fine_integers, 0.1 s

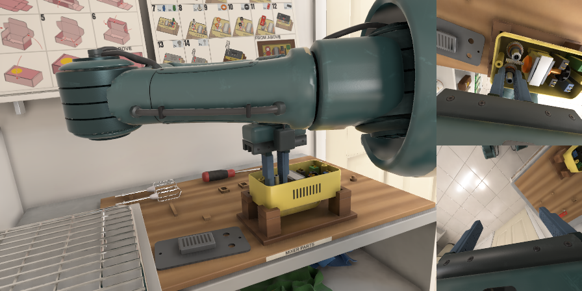R 415 -27 1236, 0 0 -100, 0 100 0, 110. L 278 347 990, 0 0 -100, 49 -87 0, 18. Base. Camera -270 352 1213, 95 18 -25, 16 -98 -9
41541,-2692,123599,-4,31415,11,11000,27839,34710,98958,30362,8005,29,1774,0,0,0

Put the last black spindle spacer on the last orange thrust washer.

41556,-2676,123619,-3,31415,10,11000,27842,34710,98955,30357,8006,14,3274,11,0,-1
